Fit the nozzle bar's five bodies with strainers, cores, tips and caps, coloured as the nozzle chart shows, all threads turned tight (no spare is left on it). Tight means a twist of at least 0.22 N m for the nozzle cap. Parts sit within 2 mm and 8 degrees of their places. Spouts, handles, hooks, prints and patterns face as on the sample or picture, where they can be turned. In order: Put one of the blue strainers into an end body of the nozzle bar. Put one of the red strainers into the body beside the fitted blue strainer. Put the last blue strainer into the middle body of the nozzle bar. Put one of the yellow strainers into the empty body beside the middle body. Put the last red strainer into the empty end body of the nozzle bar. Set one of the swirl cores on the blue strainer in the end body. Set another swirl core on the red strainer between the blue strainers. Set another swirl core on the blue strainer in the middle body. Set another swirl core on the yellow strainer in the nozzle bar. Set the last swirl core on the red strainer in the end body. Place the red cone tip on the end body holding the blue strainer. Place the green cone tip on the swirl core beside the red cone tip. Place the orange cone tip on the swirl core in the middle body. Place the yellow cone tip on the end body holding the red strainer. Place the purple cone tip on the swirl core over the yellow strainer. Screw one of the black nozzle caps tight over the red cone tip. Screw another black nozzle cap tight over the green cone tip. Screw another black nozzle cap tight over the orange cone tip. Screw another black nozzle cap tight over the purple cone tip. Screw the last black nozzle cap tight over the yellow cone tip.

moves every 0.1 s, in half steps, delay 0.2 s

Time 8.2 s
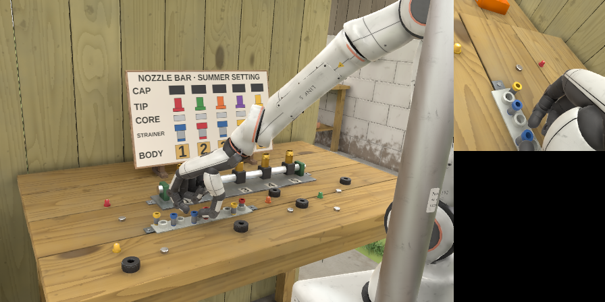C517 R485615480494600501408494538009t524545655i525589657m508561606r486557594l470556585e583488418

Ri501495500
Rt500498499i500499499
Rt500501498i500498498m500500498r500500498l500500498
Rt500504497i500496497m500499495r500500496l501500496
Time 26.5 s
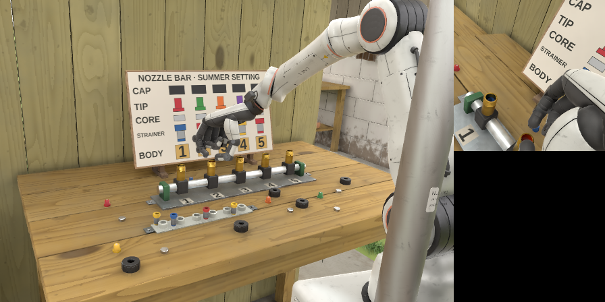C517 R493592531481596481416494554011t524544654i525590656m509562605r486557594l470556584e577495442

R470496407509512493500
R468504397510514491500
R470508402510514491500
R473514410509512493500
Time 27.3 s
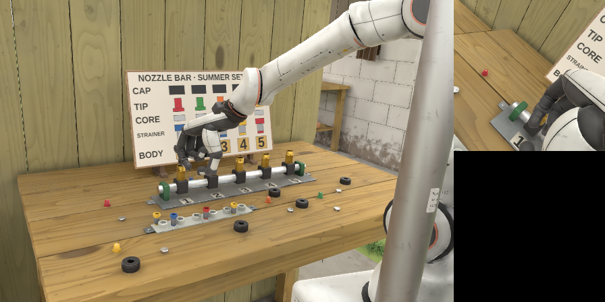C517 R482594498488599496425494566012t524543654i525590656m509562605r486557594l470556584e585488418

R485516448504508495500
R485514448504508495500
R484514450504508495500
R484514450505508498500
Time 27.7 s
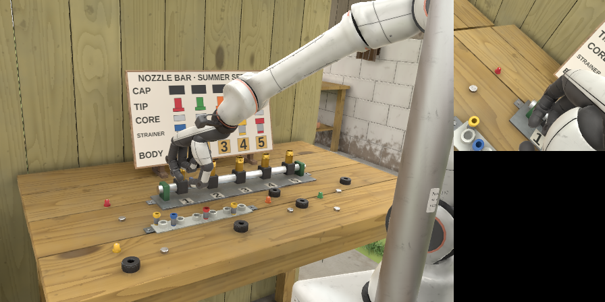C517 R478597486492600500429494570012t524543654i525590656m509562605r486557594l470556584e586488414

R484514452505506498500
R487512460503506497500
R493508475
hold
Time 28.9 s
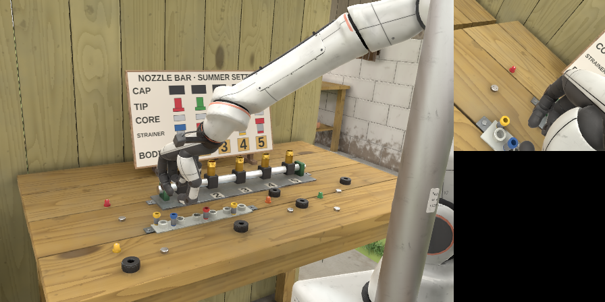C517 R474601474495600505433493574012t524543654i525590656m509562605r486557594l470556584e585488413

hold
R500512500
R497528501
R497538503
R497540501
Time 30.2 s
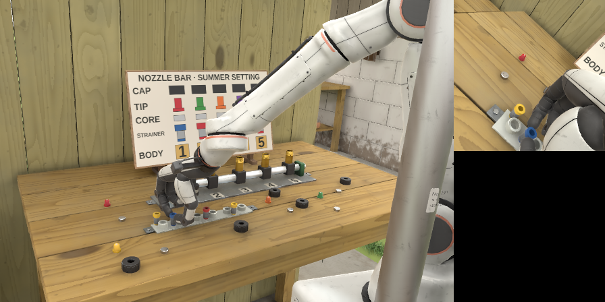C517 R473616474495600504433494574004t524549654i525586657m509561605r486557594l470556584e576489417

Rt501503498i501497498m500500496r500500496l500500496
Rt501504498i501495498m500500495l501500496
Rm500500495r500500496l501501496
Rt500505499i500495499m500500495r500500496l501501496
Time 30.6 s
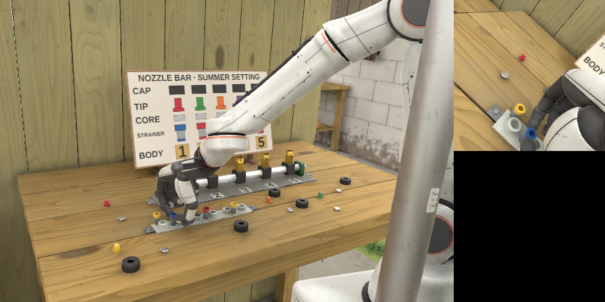C517 R473616474495600504433493574004t524548654i525584656m509561603r486557592l470556583e576489417

R502494501m500500496r500500496
R503476503m500500496r499501496l500501497
R507456509t500506498i501494497m500500496r499501496l500501497
R523446534500498500500m500500496r500501496l500501497
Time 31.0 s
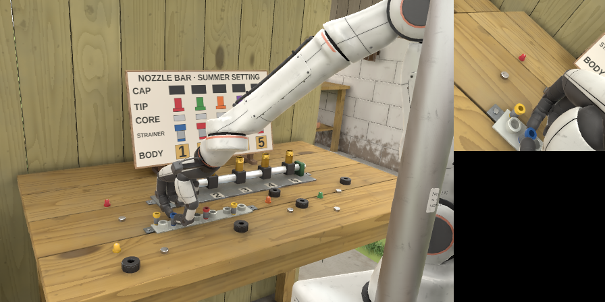C517 R473615474495600504433493574003t524548654i525583656m509562597r486557587l470557578e577489417

R540448559501496498500m500500496r500501496l500501497
R547454572500496500500
R547460572500496500500m500502498r499502498l500501498
R546464572500496500500
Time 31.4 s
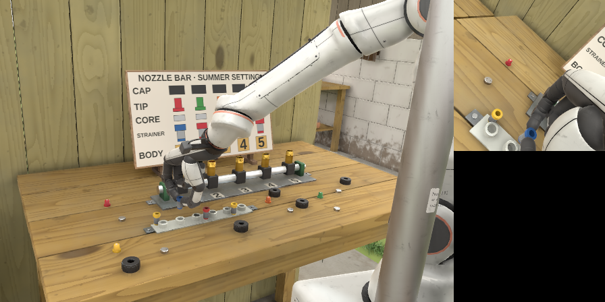C517 R477605481495600505432493573002t524549654i526583656m509562592r486558582l469558574e583488415

R546464572500496500500
R546466570501496498500m500501499r500502499
R550462576501494498500
R552460581501494498500
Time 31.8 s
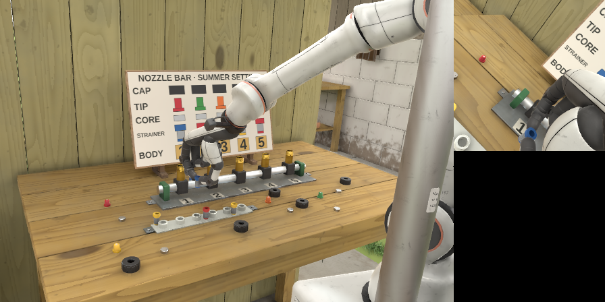C517 R487597497494600504430493571003t524549654i526583656m509563590r486560580l469559572e587488414

R554458586503496499500
R555458584502496501500
R556458587500494500500
R556460589501494498500
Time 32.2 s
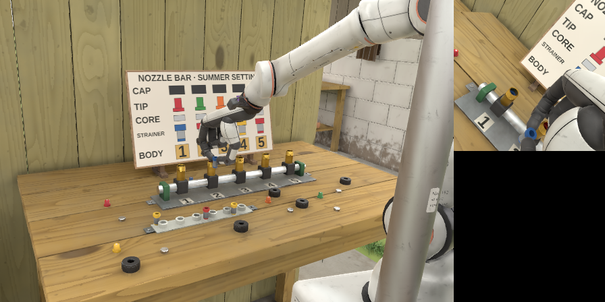C517 R498589515495600504428493569004t524549654i526583656m509564589r486561580l469559572e587488417

R554478586503496499500
R551498578503496499500
R542510564
R529512545
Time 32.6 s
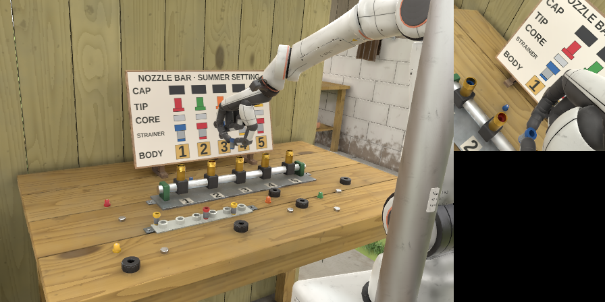C517 R510581534494600504425493566004t524549654i526583656m509564589r486561580l469559572e585489425

R517506522502500501500
hold
hold
hold
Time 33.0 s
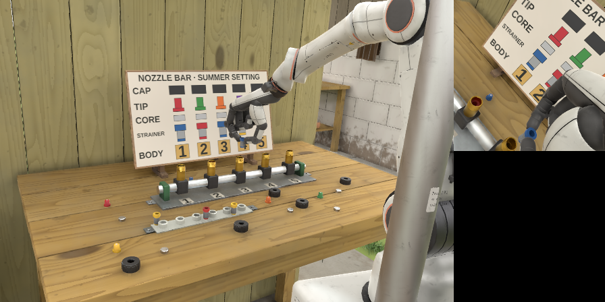C517 R517584545494600504424493565004t524549654i526583656m509564589r486561580l469559572e584491432

hold
hold
hold
R502498496
hold
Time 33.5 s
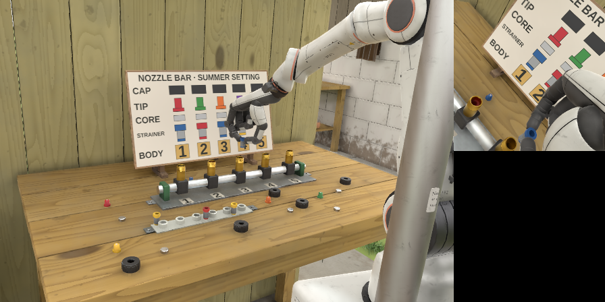C517 R517583545494600504424493565004t524549654i526583656m509564589r486561580l469559572e584491432

hold
hold
R497514501
R493530501
R496542500
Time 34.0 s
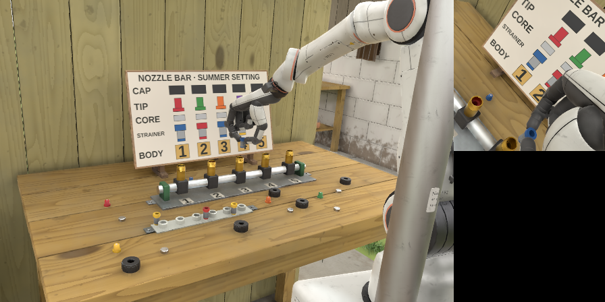C517 R516584545494600505424493565004t524549654i526583656m509564589r486561580l469559572e583491432

R498540499500500500500
R501532498
R501522498t501504499i501495498
R503512499t500501500i500498500
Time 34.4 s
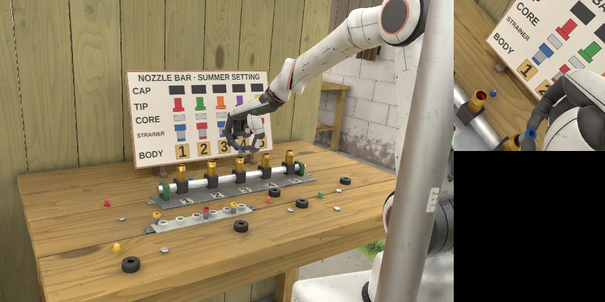C517 R515592545495600504424493565004t524549654i526583656m509564589r486561580l469559572e582492435

R503504499t500499500i500501500
Rt500499500i500501500
Rt500498499i500502499
Rt500498499i500502499
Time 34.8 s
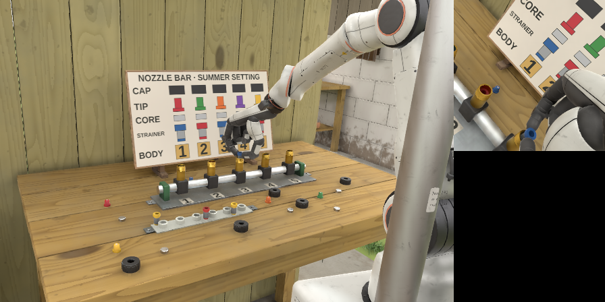C517 R515595545495600504424493565005t524547655i525584657m509564589r486561580l469559572e582492436

Rt500497500i500503500
Rt500499500m500499503r500499502l500499502
Rm500499508r500496505l501498505
Ri499501500m500499508r500497509l500498504
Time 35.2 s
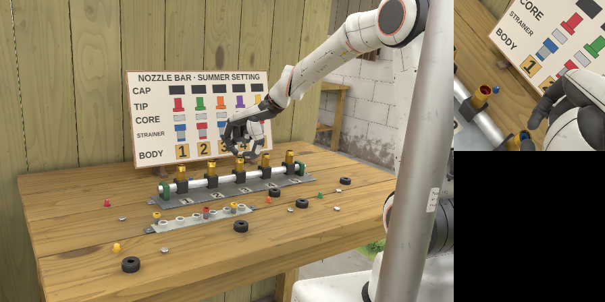C517 R515595545495600504424493565009t524545654i525587656m509564589r486561580l469559572e582492436

Rt500500501m500500509r500500506l501498507
R502496496t500498501i499503500m500499508r500500504
R502480490m500498506r500500503l501500504
R501464477500504500500m500499504r500500503l500500502
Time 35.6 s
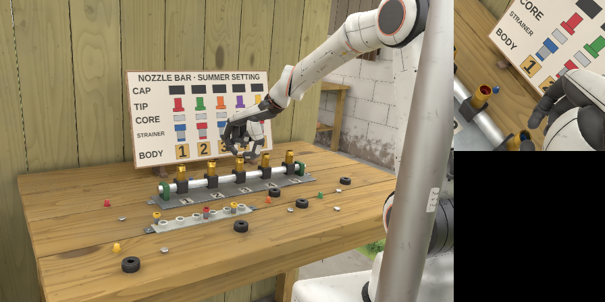C517 R515595545495600504424493565010t524545654i525588657m509563599r486558588l469556579e582492436

R498470445500510500500m500500502r500500503l500500503
R494492413500516500500r500500503
R495512395500520500500l501500502
R495522395500520500500r500499502
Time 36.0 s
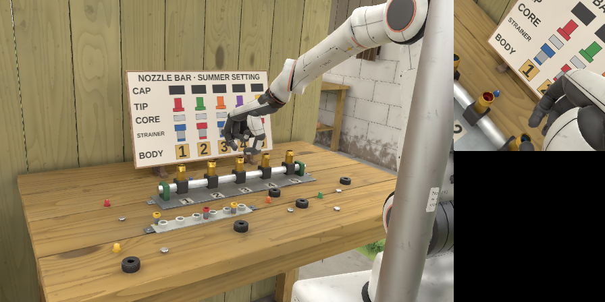C517 R515590540495600504427493568012t524543655i524591657m509561604r486558591l469556582e584490429

R495524409498516499500l501499501
R495522424498514499500
R496520433498514499500
R497518436498512499500
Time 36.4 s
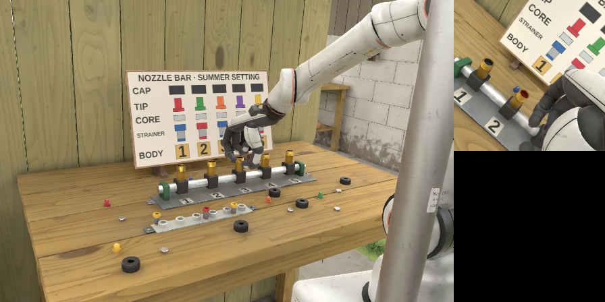C517 R513594518495600506437492577012t524543655i524591657m509561605r486557594l470556584e591487412

R498516438498512499500
R498518438498512499500
R498516445498512499500
R497514451498510499500
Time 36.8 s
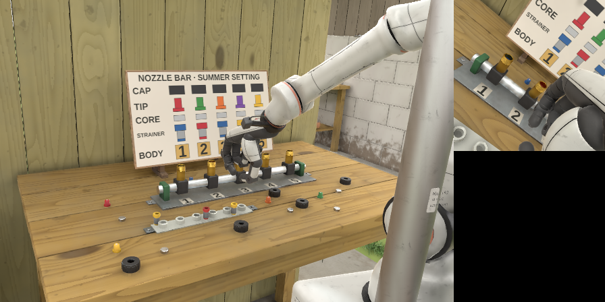C517 R512598504495600506445492583012t524543655i524591657m509561605r486557594l470555585e596488405

R498508469498506499500
hold
R500502500
hold
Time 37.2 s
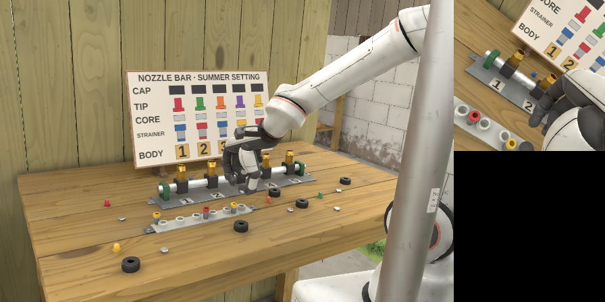C517 R512601493496600506451493587012t524543655i524591657m509561605r486557594l470555585e601488402

hold
R500510500
R497524503
R497536503
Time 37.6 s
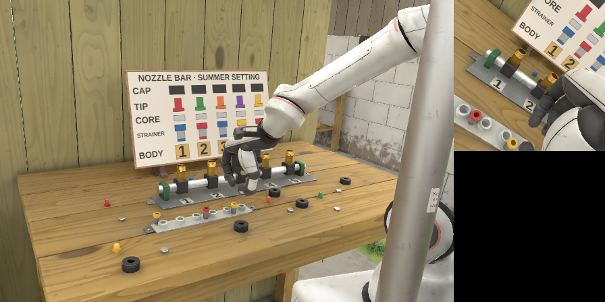C517 R512601493496600506451493587012t524543655i524591657m509561605r486557594l470555585e600488402

R497540503
R499540502
R500534500t500502500i500498500
R502526501t501505500i501495500
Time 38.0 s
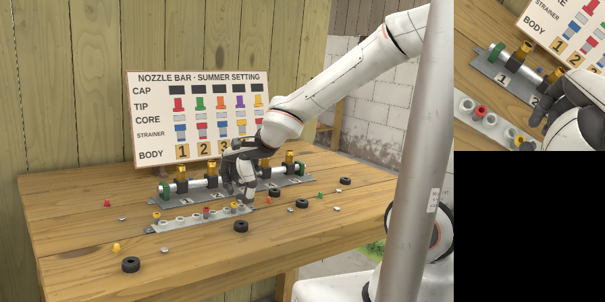C517 R511609494497600505451494587012t524543655i524591657m509561605r486557594l470555585e596488406

R503518499
R503510499i501495500
Rt500502500i501495500
R502498501i500495500
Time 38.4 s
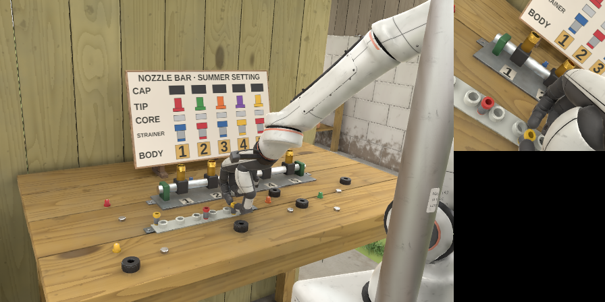C517 R511615494496600505451494587006t525547655i525587657m509561605r486557594l470555585e592487410

Rt500498499i500499499
Rt500501498i500498498m500500499r500500499l500501499
Rt500504497i500497497m500500496r500500496l501500496
Rt501506498i501496498m500500495l501501496
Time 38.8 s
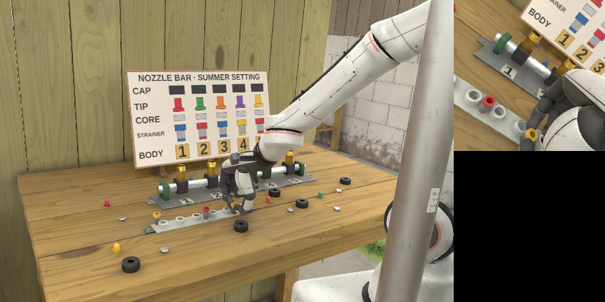C517 R511616494496600505451494587004t525547655i526584657m509561605r486557594l470555585e592487410

Rm500500495r500500496l501501496
Ri501495499m500500495r500500496l501501496
Rm500500496r500500496
Rm500500496r500501496l500501497
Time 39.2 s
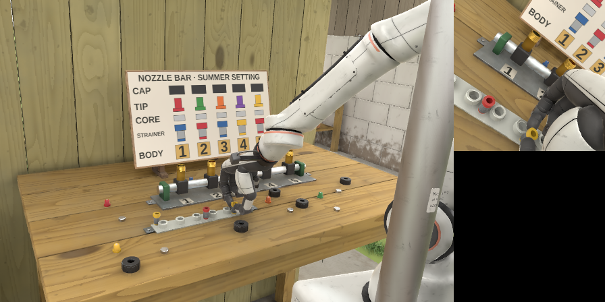C517 R511616494496600505451494587003t525549654i526583656m509562600r486557590l470556581e592487410

R501500503t500505499i500494498m500500496r500501496l500501497
hold
Rt500506498m500500496r499501496l500501497
hold
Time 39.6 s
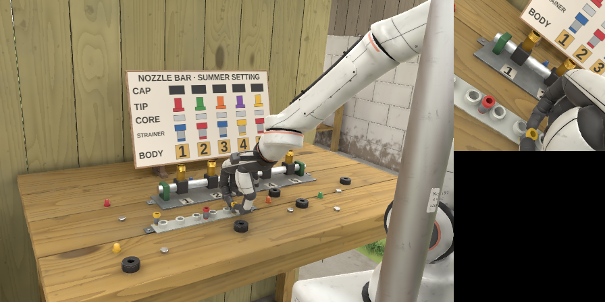C517 R510616494496600505451494587003t525548654i526582657m509562594r487558584l470558576e592487410

Rm500501497r499501497l500501497
R504490502
R503470503m500502498r500502499l500501499
R506454511
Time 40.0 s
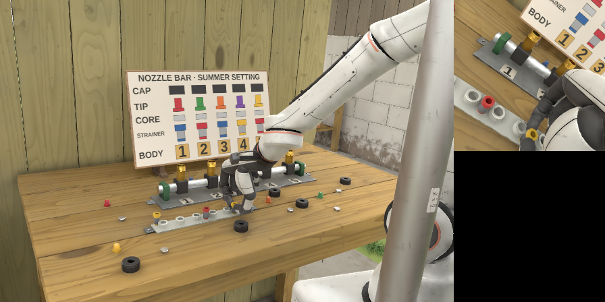C517 R510616494496600505451494587003t524548654i525582657m509562591r486558581l469559573e592487410

R514452528500498500500
R521460542498496499500r499502499
R524462551500494500500
R525464554500494500500
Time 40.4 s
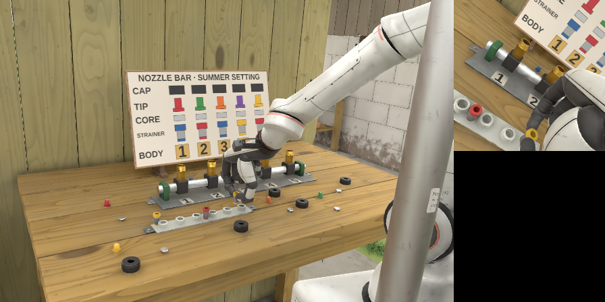C517 R512608497496600506450493587004t524548654i525582657m509564589r486560580l469559572e595488406

R526466557500494500500
R528464562500494500500
R532460568502494501500
R535458576503494499500
